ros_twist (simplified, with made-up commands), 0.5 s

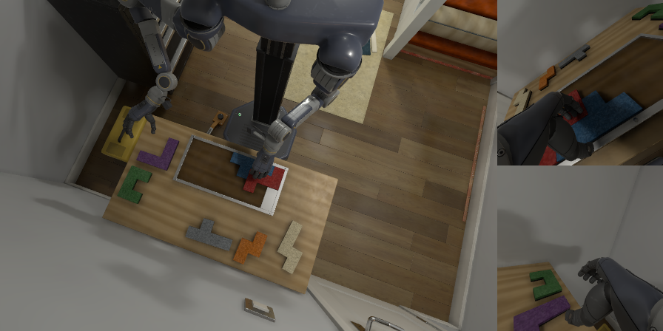R 414 -406 972, 60 3 -80, 57 -72 40, 68, tips 15 5 124, 21 88 126, 4 88 125, -12 88 122, -28 89 109. L 361 75 858, -1 -13 -99, -100 4 0, 59, tips 14 -9 124, 21 -83 126, 3 -83 125, -13 -84 122, -28 -85 109. Base. Camera 584 113 1956, -19 -6 -98, -34 94 1

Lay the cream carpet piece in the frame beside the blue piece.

right_twist: {linear: {x: 0.000, y: 0.000, z: 0.000}, angular: {x: 0.00, y: 0.00, z: 0.00}}
right_gripper: {position: 0.068}
right_thumb: {thumb_x: 0.000, thumb_y: 0.000, thumb_z: 0.000}
right_index: {index_x: 0.000, index_y: 0.000, index_z: 0.000}
right_middle: {middle_x: 0.000, middle_y: 0.000, middle_z: 0.000}
right_ring: {ring_x: 0.000, ring_y: 0.000, ring_z: 0.000}
right_little: {little_x: 0.000, little_y: 0.000, little_z: 0.000}
left_twist: {linear: {x: 0.050, y: 0.050, z: 0.050}, angular: {x: -0.11, y: -0.08, z: 0.29}}
left_gripper: {position: 0.064}
left_thumb: {thumb_x: 0.001, thumb_y: 0.006, thumb_z: 0.000}
left_index: {index_x: 0.000, index_y: -0.008, index_z: 0.000}
left_middle: {middle_x: 0.002, middle_y: -0.007, middle_z: 0.000}
left_ring: {ring_x: 0.000, ring_y: -0.008, ring_z: 0.000}
left_little: {little_x: 0.000, little_y: -0.009, little_z: 0.001}
cmd_vel: {linear: {x: 0.000, y: 0.000}, angular: {z: 0.000}}
